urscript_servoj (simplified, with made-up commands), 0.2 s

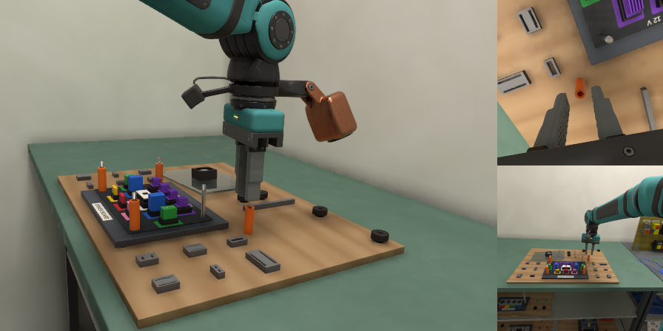R joints -31 0 108 0 72 21, 554 302 83, -1 0 -100, -17 98 0, 27. Camera 411 -262 256, 24 94 -23, 97 -23 5
servoj([-0.5489, -0.0081, 1.8928, 0.0031, 1.2576, 0.3735])
rq_move(193)

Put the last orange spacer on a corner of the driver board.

servoj([-0.5446, 0.0014, 1.8975, 0.0009, 1.2403, 0.3704])
